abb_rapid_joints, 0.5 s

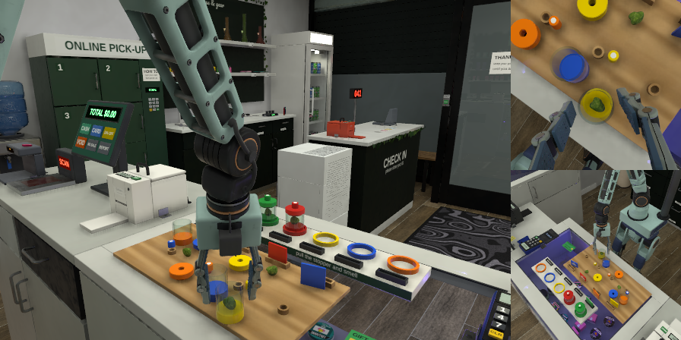R joints 49 19 52 133 -5 25 -46, 420 46 65, 18 22 -96, 76 -64 0, 67. Torso joints 431. Base. Camera 53 -353 420, 72 65 -25, 67 -74 -1
MoveAbsJ [49.4,18.7,51.8,132.8,-4.5,24.8,-46.4], vmax, fine, tool0;
g_MoveTo 66.9;
Set_torso [431.5];
Set_base [0.0,0.0,0.0];

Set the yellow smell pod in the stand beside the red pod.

MoveAbsJ [48.1,19.5,50.5,133.0,-5.7,23.7,-45.6], vmax, fine, tool0;
g_MoveTo 42.8;
